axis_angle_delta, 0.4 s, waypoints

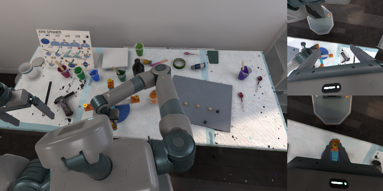R 369 39 129, 0 0 -100, 15 99 0, 26. L 303 277 484, 0 0 -100, 0 100 0, 128. Base. Camera -55 -139 1098, 51 -3 -86, -18 -98 -7

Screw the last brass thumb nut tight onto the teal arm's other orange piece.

right position: 0.0 -0.1 -0.1; rotation: 0.00 0.00 -1.00 34.6; gripper: 3.8
left position: 0.0 0.0 0.0; rotation: 0.70 -0.70 -0.16 0.1
base: 0.0 0.0 0.0
